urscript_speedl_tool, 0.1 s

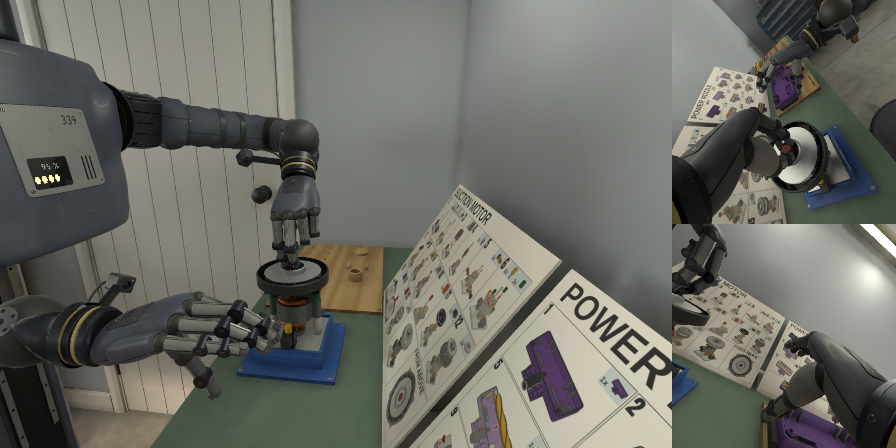R -110 246 313, 77 64 2, 64 -76 -11, 96, tips 15 -12 123, 21 106 124, 4 106 125, -13 107 122, -28 104 102. L -77 207 514, 6 100 -7, 6 7 100, 7, tips 15 -35 124, 24 -56 125, 6 -57 125, -10 -43 56, -22 -42 51. Base. Camera 372, 0 28 96, 100 1 0

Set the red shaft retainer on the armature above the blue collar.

speedl(in_tool([0.000, 0.000, 0.000, 0.00, 0.00, 0.00]), a=5) # right
rq_move(0) # right
set_thumb([0.000, 0.000, 0.000]) # right
set_index([0.000, 0.000, 0.000]) # right
set_middle([0.000, 0.000, 0.000]) # right
set_ring([0.000, 0.000, 0.000]) # right
set_little([0.000, 0.000, 0.000]) # right
speedl(in_tool([0.000, 0.000, 0.000, 0.01, 0.00, 0.09]), a=5) # left
rq_move(255) # left
set_thumb([0.000, 0.050, 0.010]) # left
set_index([0.010, -0.030, 0.000]) # left
set_middle([0.000, -0.020, 0.000]) # left
set_ring([0.000, 0.000, 0.000]) # left
set_little([0.000, 0.000, 0.000]) # left
set_base([0.000, 0.000, 0.00])
